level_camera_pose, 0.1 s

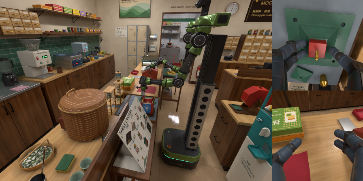R 146 472 1731, -74 53 41, 40 -14 90, 65, tips 0 -42 145, 12 41 146, -12 41 146. L 94 676 1275, 0 100 -2, 23 2 97, 45, tips 0 31 146, 12 -31 147, -12 -30 147. Base. Camera 1611, 1 42 91, 100 -1 0
R536618683426553541540486590065t500500500i500500500m500500500 L523669569500600498523502597045t500500500i500500500m500500500 B500500500

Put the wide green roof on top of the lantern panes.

R537618683426553541540486590066 L524670569500600499523502597034t500494500i500505500m500506500
